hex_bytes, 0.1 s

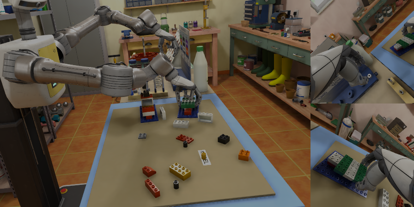R 112 465 1120, 1 100 0, 98 -1 -18, 57, tips 13 14 134, 25 87 135, 7 88 135, -11 46 60. L 49 291 1445, 0 100 0, -99 0 17, 44, tips 14 -21 134, 26 -81 135, 7 -81 135, -11 -44 71. Base. Camera 520, -4 37 93, 100 9 0

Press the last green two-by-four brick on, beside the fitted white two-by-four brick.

80180181A80080080096980080080080080080080080080080080080080080080080080080093A800800800800800800800800800800800800800800800
